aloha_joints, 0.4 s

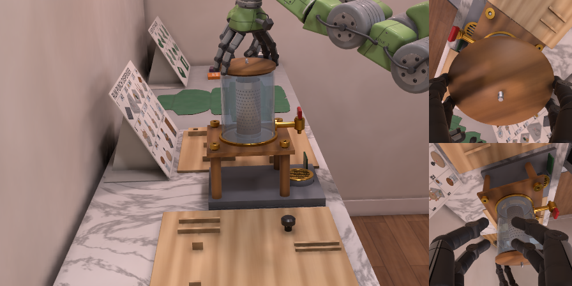R joints 24 52 52 5 106 -158 -114, 633 -293 341, 5 57 -82, -100 9 1, 31, tips 19 -24 146, 18 23 146, -18 24 146, -18 -24 147. L joints -32 55 47 19 63 -149 -45, 593 -136 350, 8 -8 -99, 76 65 1, 126, tips 19 77 145, 18 -77 145, -18 -75 146, -18 76 145. Torso joints 825. Base. Camera 388 1346 697, 18 -92 -35, -98 -18 -4
[-0.567, 0.952, 0.815, 0.328, 1.095, -2.604, -0.783, 1.00, 0.019, 0.077, 0.145, 0.018, -0.077, 0.145, -0.018, -0.075, 0.146, -0.018, 0.076, 0.145, 0.415, 0.904, 0.913, 0.094, 1.857, -2.765, -1.996, 0.25, 0.019, -0.024, 0.146, 0.018, 0.023, 0.146, -0.018, 0.024, 0.146, -0.018, -0.024, 0.147, 0.825, 0.000, 0.000, 0.000]

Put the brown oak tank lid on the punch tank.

[-0.565, 0.942, 0.803, 0.342, 1.086, -2.589, -0.795, 0.98, 0.019, 0.068, 0.147, 0.018, -0.064, 0.149, -0.018, -0.063, 0.149, -0.018, 0.063, 0.149, 0.415, 0.904, 0.911, 0.095, 1.856, -2.765, -1.996, 0.25, 0.019, -0.024, 0.146, 0.018, 0.024, 0.146, -0.018, 0.023, 0.146, -0.018, -0.023, 0.146, 0.825, 0.000, 0.000, 0.000]
